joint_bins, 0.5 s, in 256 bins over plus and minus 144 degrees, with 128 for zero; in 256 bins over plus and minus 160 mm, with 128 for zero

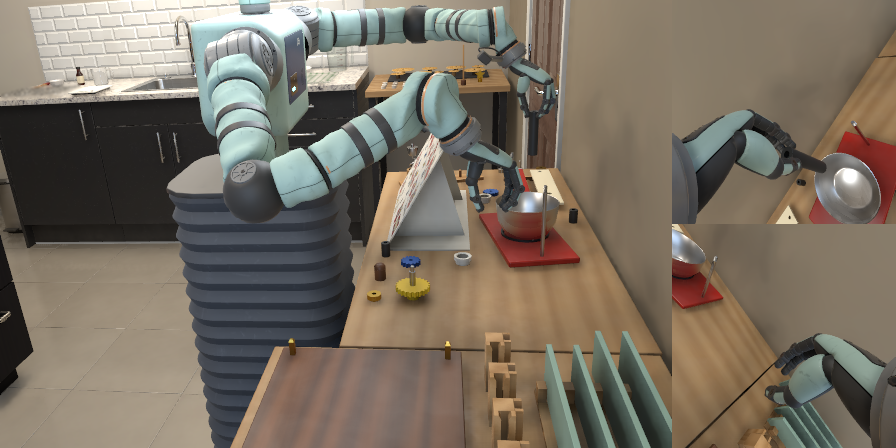R joints 14 59 1 114 84 -92 42, 447 -370 251, 1 0 -100, 98 19 1, 26, tips 13 20 104, 20 58 106, 5 58 106. L joints 82 40 -69 87 82 -80 76, 571 49 303, 0 0 -100, -96 26 0, 12, tips 13 -26 105, 20 -49 106, 5 -51 106. Torso joints 368. Base. Camera 355 -1337 605, -15 92 -36, 99 13 -7

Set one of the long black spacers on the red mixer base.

128 128 128 128 128 128 128 81 128 128 128 128 128 128 128 128 128 133 113 127 113 127 127 128 0 128 128 128 128 128 128 128 128 128 128 128 128 128
